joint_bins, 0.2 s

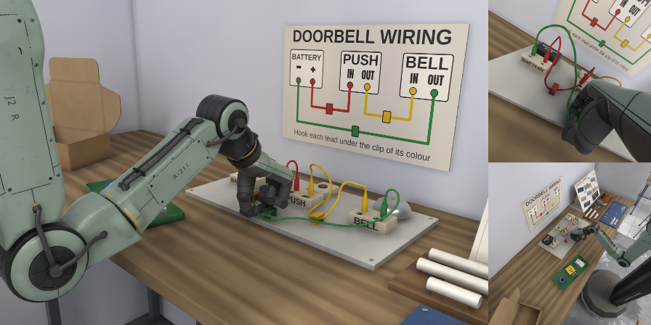R joints 6 -4 125 3 -83 5, 529 -5 12, 1 10 -99, 99 -13 0, 0, tips 23 46 129, 26 64 131, 8 53 77, -14 51 69. Torso joints 641. Camera -110 -547 377, 71 65 -29, 67 -74 0

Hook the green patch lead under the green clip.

126 132 123 123 130 144 1 128 128 128 128 128 128 128 128 128 128 128 129 128
